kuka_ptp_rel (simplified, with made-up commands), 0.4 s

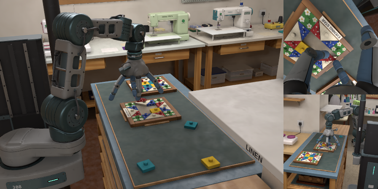R joints -74 -52 9 100 0 71 -54, -104 449 73, 0 0 -100, -100 0 0, 21, tips 0 -18 157, 107 0 151, 0 22 157, -108 0 150. Torso joints 499. Base. Camera 991 192 547, -89 23 -39, 26 96 -4

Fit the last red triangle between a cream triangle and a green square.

PTP_REL {A1 0.38, A2 -0.30, A3 0.72, A4 1.16, A5 0.00, A6 -1.88, A7 -0.08}
GRIP(5.6)
